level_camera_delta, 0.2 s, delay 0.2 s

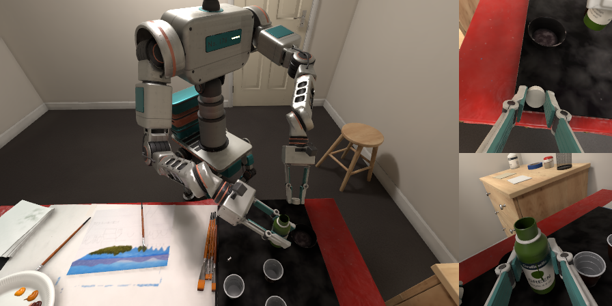R 145 518 270, 85 34 -41, -44 1 -90, 39. L 228 589 435, -3 78 -62, -100 0 6, 29. Camera 643, 0 66 75, 100 0 0

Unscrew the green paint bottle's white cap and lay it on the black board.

R500500500500500500493 L500500500500500500518
